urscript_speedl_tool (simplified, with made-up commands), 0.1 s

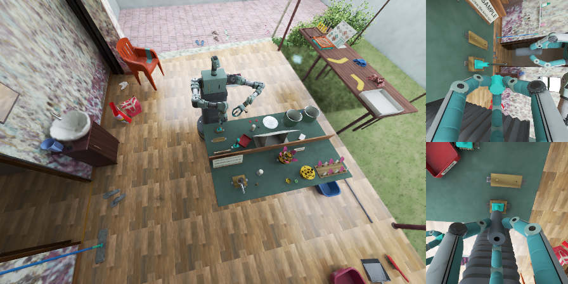R 125 1287 906, 1 100 -1, -97 1 25, 22, tips 0 -19 146, 16 9 147, -17 10 146. L 273 1345 1037, -73 42 -54, -11 -85 -51, 24, tips 0 19 145, 17 -10 146, -19 -11 145. Base. Camera 1570, 2 89 45, 100 -2 0

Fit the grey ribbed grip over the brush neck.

right: speedl(in_tool([-0.076, 0.069, 0.006, 0.00, 0.00, 0.00]), a=5)
right: rq_move(241)
right: set_thumb([0.000, 0.000, 0.000])
right: set_index([0.000, 0.000, 0.000])
right: set_middle([0.000, 0.000, 0.000])
left: speedl(in_tool([-0.002, 0.001, 0.002, 0.00, 0.00, 0.00]), a=5)
left: rq_move(218)
left: set_thumb([0.000, 0.000, 0.000])
left: set_index([0.000, 0.000, 0.000])
left: set_middle([0.000, 0.000, 0.000])
set_base([0.000, 0.000, 0.00])
